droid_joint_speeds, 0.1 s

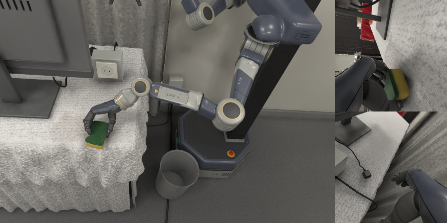R joints -47 92 44 70 -63 -97 -13, 590 -46 1085, 0 0 -100, 100 0 0, 96, tips 15 -12 123, 21 106 124, 4 106 125, -13 107 122, -28 104 102. L joints 59 73 -83 75 31 -51 3, 650 456 853, 22 59 -78, -97 24 -9, 44, tips 15 -14 125, 21 -73 125, 4 -72 126, -13 -67 122, -28 -67 109. Torso joints 469. Camera 478 971 1617, -8 -63 -77, -100 1 10

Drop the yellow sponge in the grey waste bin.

[0.00, 0.00, 0.00, 0.01, 0.00, 0.00, -0.01, 0.00, 0.000, 0.000, 0.000, 0.000, 0.000, 0.000, 0.000, 0.000, 0.000, 0.000, 0.000, 0.000, 0.000, 0.000, 0.000, 0.21, 0.08, 0.05, 0.30, 0.12, -0.17, -0.07, 0.70, 0.000, 0.000, 0.000, 0.000, 0.000, 0.000, 0.000, 0.000, 0.000, 0.000, 0.000, 0.000, 0.000, 0.000, 0.000, 0.000]
